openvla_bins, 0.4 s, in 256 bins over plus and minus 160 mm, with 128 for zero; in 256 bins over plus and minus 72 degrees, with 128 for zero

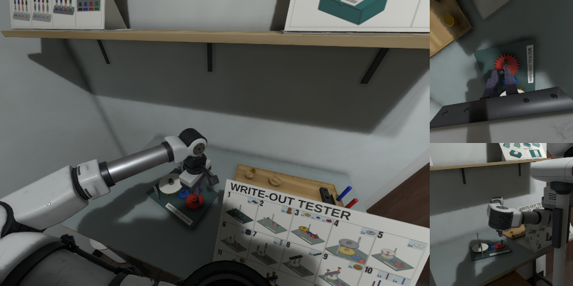R -62 172 550, 0 78 63, -54 53 -65, 15. Base. Camera 1474, 0 -78 -62

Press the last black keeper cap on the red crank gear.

113 136 133 128 128 128 1 128 128 128
